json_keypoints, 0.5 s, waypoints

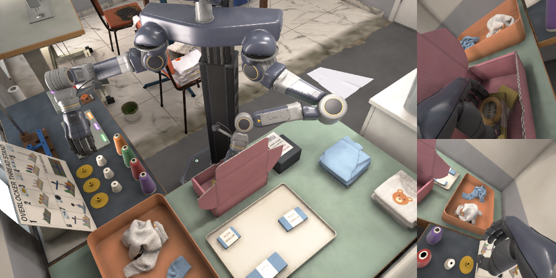R 502 -292 295, 0 0 -100, 82 57 0, 31, tips 16 25 124, 21 70 125, 4 71 125, -12 73 122, -28 75 109. L 388 155 61, 2 0 -100, -98 18 -2, 63, tips 16 -7 124, 21 -85 126, 4 -85 125, -12 -78 122, -28 -81 109. Base. Camera 1034 331 1077, -61 -23 -76, -26 96 -8
{"right": {"points": [502.3, -292.0, 414.6, 481.1, -306.7, 294.7, 522.8, -277.6, 294.5], "thumb": [15.5, 25.0, 123.9], "index": [20.9, 70.2, 125.0], "middle": [4.1, 71.4, 125.0], "ring": [-12.4, 73.0, 121.7], "little": [-27.6, 74.9, 109.2]}, "left": {"points": [385.5, 154.8, 181.4, 346.7, 162.1, 60.7, 428.3, 147.2, 62.1], "thumb": [15.8, -6.8, 124.4], "index": [21.0, -84.7, 125.5], "middle": [4.4, -84.8, 125.3], "ring": [-12.3, -78.2, 121.6], "little": [-27.9, -80.8, 109.4]}, "base": [0.0, 0.0, 0.000]}

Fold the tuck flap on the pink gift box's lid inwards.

{"right": {"points": [513.7, -289.2, 416.3, 486.5, -297.5, 296.5, 532.5, -266.2, 296.8], "thumb": [14.6, 21.5, 124.7], "index": [20.9, 72.2, 125.9], "middle": [4.1, 71.4, 124.9], "ring": [-12.5, 73.8, 121.7], "little": [-27.5, 74.7, 109.3]}, "left": {"points": [385.4, 154.8, 201.4, 346.5, 162.1, 80.7, 428.5, 147.1, 82.1], "thumb": [15.7, -6.4, 124.4], "index": [20.9, -84.3, 125.6], "middle": [4.4, -84.6, 125.3], "ring": [-12.3, -81.8, 121.6], "little": [-27.9, -83.9, 109.4]}, "base": [-0.2, 0.0, 0.000]}
